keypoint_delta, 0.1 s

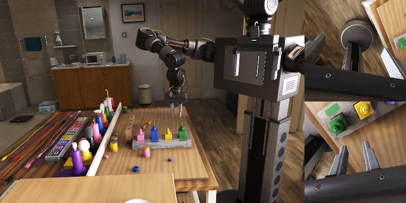R 106 421 1087, -1 100 -1, -96 -1 27, 29. L 325 147 714, 0 100 0, -72 0 69, 110. Base. Camera 580, -2 30 95, 100 5 0

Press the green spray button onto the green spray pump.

R468504555501500508498500493 L499500501500499499500499499 B500500500
